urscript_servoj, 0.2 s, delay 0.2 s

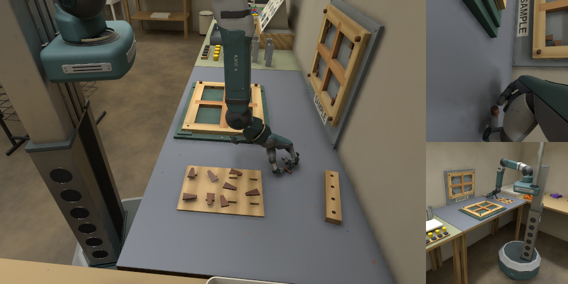R joints 21 74 101 -49 -57, 586 -228 805, 23 -63 -74, 94 35 0, 14, tips 17 26 107, 18 68 108, 6 43 74. Torso joints 781. Base. Camera 255 -753 1366, 14 78 -62, 99 -17 1
servoj([0.3745, 1.2980, 1.7609, -0.8533, -0.9876])
rq_move(218)
set_thumb([0.017, 0.026, 0.107])
set_index([0.018, 0.068, 0.108])
set_middle([0.006, 0.043, 0.074])
set_torso([0.781])
set_base([0.000, 0.000, 0.0000])

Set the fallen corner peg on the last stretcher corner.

servoj([0.3754, 1.3095, 1.7554, -0.8702, -0.9908])
rq_move(217)
set_index([0.018, 0.067, 0.108])
